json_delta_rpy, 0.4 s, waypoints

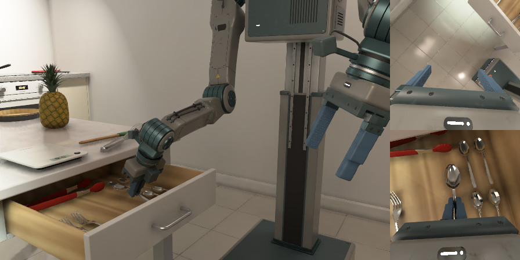R 581 -267 674, -6 -49 -87, -99 11 0, 6. L 710 281 901, 13 -35 -93, -80 -59 11, 110. Camera 1243 394 1047, -81 -55 -21, -56 83 -1

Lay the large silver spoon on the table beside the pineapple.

{"right": {"position": {"x": -17.0, "y": -1.0, "z": 162.1}, "rotation": {"roll": -0.8, "pitch": -1.0, "yaw": 9.9}, "grip": 0.00}, "left": {"position": {"x": -0.4, "y": 0.4, "z": 0.2}, "rotation": {"roll": 0.0, "pitch": -0.1, "yaw": 0.0}}}
